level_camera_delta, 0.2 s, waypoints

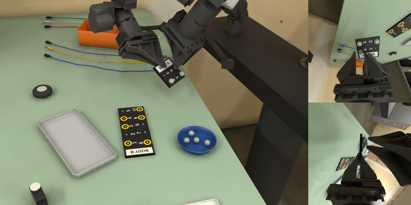R 37 467 787, 46 52 -72, 42 -84 -34, 5. L 85 458 784, -42 84 34, -65 -2 -76, 24. Camera 563, 2 60 80, 100 -3 0

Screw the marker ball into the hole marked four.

R500500500500500500495 L500500501521459484497
